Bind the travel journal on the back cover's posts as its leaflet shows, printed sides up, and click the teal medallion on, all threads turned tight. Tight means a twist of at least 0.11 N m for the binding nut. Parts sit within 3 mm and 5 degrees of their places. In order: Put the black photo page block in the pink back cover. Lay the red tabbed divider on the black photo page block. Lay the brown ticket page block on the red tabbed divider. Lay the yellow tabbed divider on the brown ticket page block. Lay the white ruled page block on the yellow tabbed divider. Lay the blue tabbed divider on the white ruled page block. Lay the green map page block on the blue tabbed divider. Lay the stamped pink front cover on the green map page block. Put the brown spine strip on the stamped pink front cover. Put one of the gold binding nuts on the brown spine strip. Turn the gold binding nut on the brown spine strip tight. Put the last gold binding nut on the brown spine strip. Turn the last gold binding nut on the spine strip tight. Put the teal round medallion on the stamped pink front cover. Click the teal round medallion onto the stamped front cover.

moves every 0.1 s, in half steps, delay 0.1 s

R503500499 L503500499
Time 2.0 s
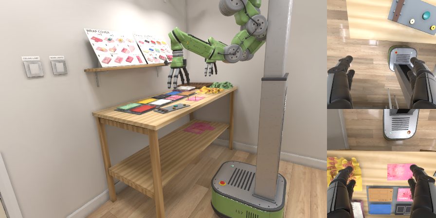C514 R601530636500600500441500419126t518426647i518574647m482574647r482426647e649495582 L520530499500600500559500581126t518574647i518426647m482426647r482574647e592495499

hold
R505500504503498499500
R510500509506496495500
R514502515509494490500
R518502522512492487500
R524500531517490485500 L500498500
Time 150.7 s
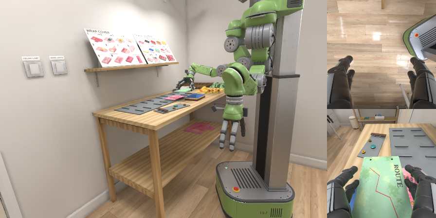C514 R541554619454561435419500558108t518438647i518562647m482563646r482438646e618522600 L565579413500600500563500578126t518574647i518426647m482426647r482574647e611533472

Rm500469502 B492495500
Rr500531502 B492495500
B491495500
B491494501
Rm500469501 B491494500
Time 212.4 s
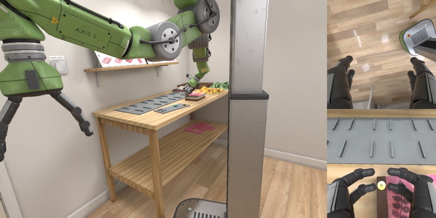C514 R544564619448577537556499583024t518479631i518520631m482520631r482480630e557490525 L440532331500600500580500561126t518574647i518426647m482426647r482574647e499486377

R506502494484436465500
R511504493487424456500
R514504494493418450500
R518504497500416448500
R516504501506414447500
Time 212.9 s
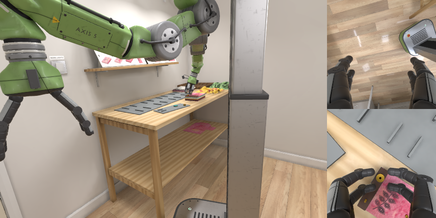C514 R547567617469595500495499600024t518479631i518520631m482520631r482480630e556479544 L440531331500600500580500561126t518574647i518426647m482426647r482574647e499486377

R514502509516414450500
R511500512523414455500
R505498512522414469500
R497498510516414484500
R494498506508414494500
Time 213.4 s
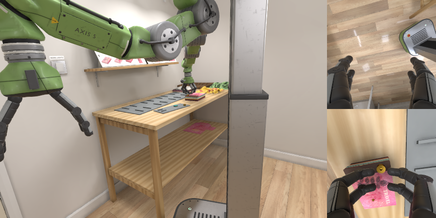C514 R550567620505600507424500565024t518479631i518520631m482520631r482480630e546484542 L439532331500600500580500561126t518574647i518426647m482426647r482574647e499486377

R491500503503414499500
R489500503500414500500
R487498502500412500500
R488498498502412501500
R487498494502414501500
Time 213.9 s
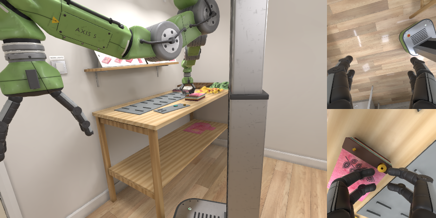C514 R547567621499599510401500489024t518479631i518520631m482520631r482480630e546487540 L440531331500600500580500561126t518574647i518426647m482426647r482574647e499486377

R488498490500414500500
R490498491500414500500
R493498489500414500500
R493498489500414500500
R495498488500414500500
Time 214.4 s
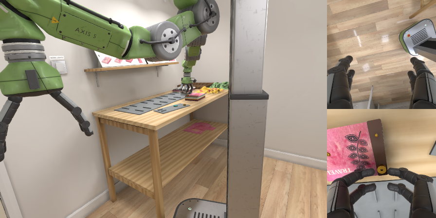C514 R544567619492599506439500421024t518479631i518520631m482520631r482480630e547487540 L440531331500600500580500561126t518574647i518426647m482426647r482574647e499486377

R496498486499414502500
R498498487499420502500
R500498487500430500500
R501502490500444500500
R502506492500460500500
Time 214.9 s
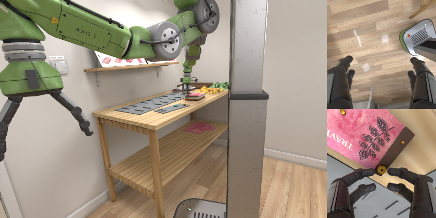C514 R543567616490599499506500400024t518479631i518520631m482520631r482480630e547487542 L440531331500600500580500561126t518574647i518426647m482426647r482574647e499486377

R502508494500480500500
R501508496
R501508496
R503504499
hold
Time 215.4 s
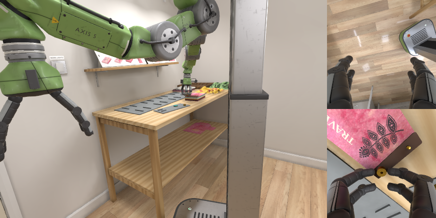C514 R543570615490599497520499402024t518479631i518520631m482520631r482480630e547487543 L440531331500600500580500561126t518574647i518426647m482426647r482574647e499486377

hold
R501500498
Re498514493
hold
hold
hold
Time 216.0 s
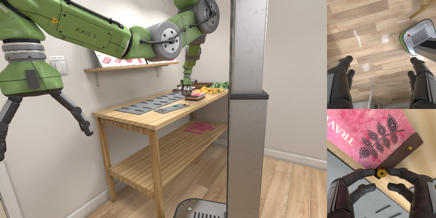C514 R543570616490599497519499402024t518479631i518520631m482520631r482480630e547487543 L440531331500600500580500561126t518574647i518426647m482426647r482574647e499486377

R499498496
R496498492
hold
hold
hold
hold
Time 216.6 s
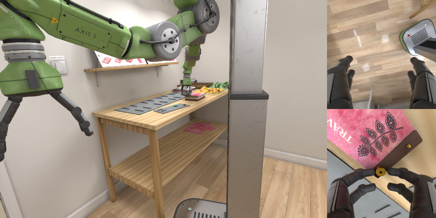C514 R542570615490599497519499402024t518479631i518520631m482520631r482480630e547488542 L440531331500600500580500561126t518574647i518426647m482426647r482574647e499486377

Rt500506500i500495500m500495500r500504501
hold
Ri500495500m500495500r500505500
Rt500498500i500495500m500495500r500505500
Ri500500499m500495500r500505500
Rt500498499i500500499m500495500r500505500
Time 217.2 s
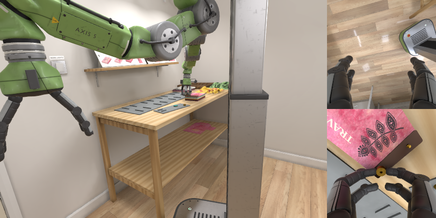C514 R542570615490599497519499402017t518482631i518516631m482514631r482486631e547488542 L440531331500600500580500561126t518574647i518426647m482426647r482574647e499486377

Rm500495500r500505500
Rm500495500r500505500
Rm500495500r500505500
Rt500502500m500499500r500501500
Rt500507497i500492496m500493495r500507495
Rt500512495i500484492m500487490r500513490
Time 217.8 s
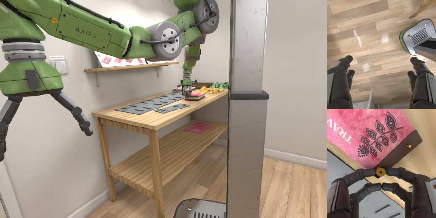C514 R542570615490599497519499402019t518482630i518516631m482507631r482493631e547488542 L440531331500600500580500561126t518574647i518426647m482426647r482574647e499486377

Rt500514492i500480487m500482486r500518486
Ri500481489m500483488r500517488
Rt500514493i500480489m500482488r500518488
Ri500480488
hold
Rt500513492i500479487
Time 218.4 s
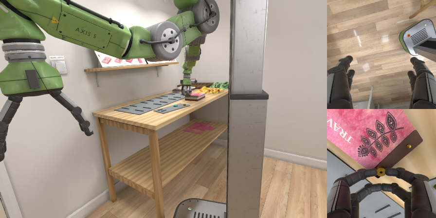C514 R542570615490599497519499402013t518485630i518515630m482506630r482494630e547488542 L440531331500600500580500561126t518574647i518426647m482426647r482574647e499486377

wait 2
R502498501502514501500
R501498504502542501500
R501498509500574500500
R505498512500600500500
R508498513500614500500e499510489
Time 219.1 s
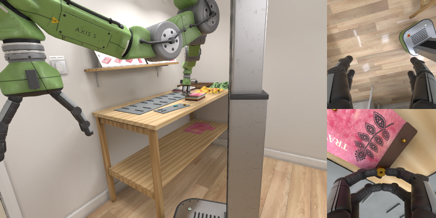C514 R542570616489599501490500401013t518485630i518514630m482506630r482494630e547488541 L439531331500600500580500561126t518574647i518426647m482426647r482574647e499486377

R511498512500618500500e497508491
R513498511500618500500e496504492
R515498507500618500500e497502495
R518498503500618500500
R517498499500618500500
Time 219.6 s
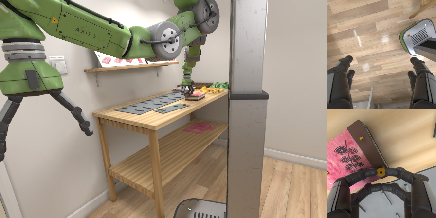C514 R545570620496599509407500462013t518485630i518514630m482506630r482494630e546490540 L440531331500600500580500561126t518574647i518426647m482426647r482574647e499486377

R518498495500618500500
R515498492500616500500
R514498488500616500500
R513498485500618500500
R510498482500620500500
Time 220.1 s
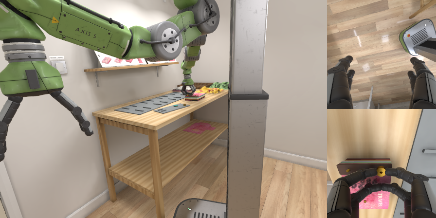C514 R550571620506599508423500564013t518485630i518514630m482506630r482494630e546488540 L440531331500600500580500561126t518574647i518426647m482426647r482574647e499486377

R506498481500618500500
R503498482500618500500
R500498481500618500500
R495498482500618500500e500484515
R493498483500618500500e500486515
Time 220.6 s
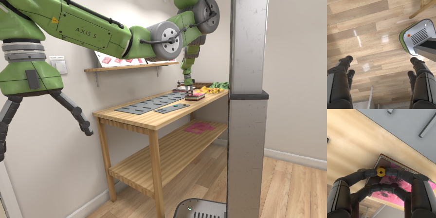C514 R552571615510599498523500597013t518485630i518514630m482506630r482494630e545483543 L440531331500600500580500561126t518574647i518426647m482426647r482574647e499486377

R490498486500618500500e502484515
R487498489500618500500e503488511
R485498493500618500500e504494508
R485498495500618500500e503498505
R484498499500618500500e504502501
